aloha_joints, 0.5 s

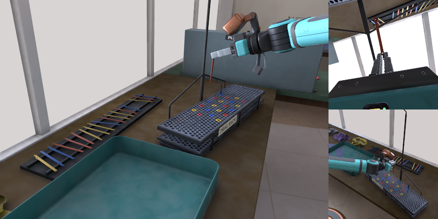R joints 26 -9 113 73 38 -85, 712 -165 260, 90 23 -37, -24 97 1, 7. Base. Camera 189 600 438, 65 -65 -39, -70 -72 2
[0.448, -0.154, 1.972, 1.280, 0.669, -1.487, 0.07, 0.000, 0.000, 0.000]

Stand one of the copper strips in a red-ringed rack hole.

[0.298, -0.238, 2.120, 1.376, 0.522, -1.550, 0.06, 0.000, 0.000, 0.000]
